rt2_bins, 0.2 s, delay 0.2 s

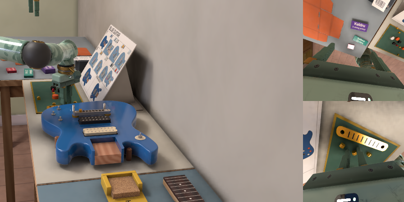R 481 -239 19, 0 1 -100, -89 -45 0, 21. L 490 320 292, 0 0 -100, 0 -100 0, 110. Base. Camera -8 -1820 627, 46 82 -34, 88 -47 7

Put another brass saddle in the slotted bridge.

0 128 128 127 128 128 129 235 128 128 128 128 128 128 0 128 128 128
